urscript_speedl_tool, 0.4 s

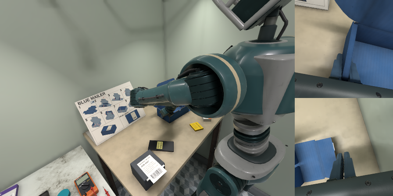R 356 537 1042, -13 96 23, 80 -3 60, 4. L 61 592 820, -34 82 45, 79 0 61, 10. Base. Camera 615, -4 46 89, 100 10 0

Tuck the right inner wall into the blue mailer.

speedl(in_tool([-0.020, -0.060, 0.052, 0.37, 0.00, 0.11]), a=5) # right
rq_move(238) # right
speedl(in_tool([0.000, 0.000, 0.000, 0.00, 0.00, 0.00]), a=5) # left
rq_move(237) # left
set_base([0.000, 0.000, 0.000])
